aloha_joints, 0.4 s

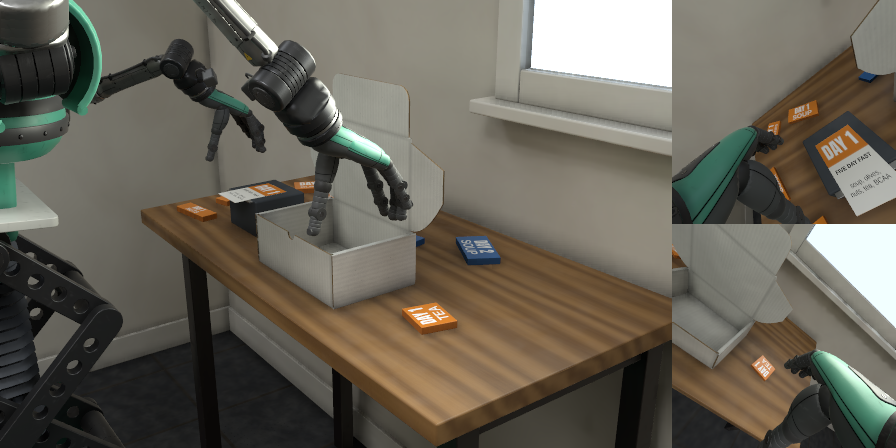R joints 10 145 -48 124 -155 -11 -82, 357 -477 976, 0 0 -100, 100 1 0, 96, tips 15 -12 123, 21 106 124, 4 106 125, -13 107 122, -28 104 102. L joints 46 43 -47 119 31 -87 53, 501 143 922, 0 0 -100, -100 -1 0, 96, tips 15 12 123, 21 -106 124, 4 -106 125, -13 -107 122, -28 -104 102. Torso joints 265. Base. Camera -179 -1246 1298, 52 79 -33, 83 -56 -2
[0.809, 0.758, -0.813, 2.070, 0.539, -1.522, 0.924, 1.00, 0.015, 0.012, 0.123, 0.021, -0.106, 0.124, 0.004, -0.106, 0.125, -0.013, -0.107, 0.122, -0.028, -0.104, 0.102, 0.177, 2.524, -0.844, 2.160, -2.704, -0.194, -1.431, 1.00, 0.015, -0.012, 0.123, 0.021, 0.106, 0.124, 0.004, 0.106, 0.125, -0.013, 0.107, 0.122, -0.028, 0.104, 0.102, 0.265, 0.000, 0.000, 0.000]

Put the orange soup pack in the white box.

[0.806, 0.763, -0.811, 2.076, 0.540, -1.521, 0.925, 1.00, 0.015, 0.012, 0.123, 0.021, -0.106, 0.124, 0.004, -0.106, 0.125, -0.013, -0.107, 0.122, -0.028, -0.104, 0.102, 0.183, 2.527, -0.847, 2.166, -2.704, -0.192, -1.432, 1.00, 0.015, -0.012, 0.123, 0.021, 0.106, 0.124, 0.004, 0.106, 0.125, -0.013, 0.107, 0.122, -0.028, 0.104, 0.102, 0.265, 0.064, -0.039, -0.011]
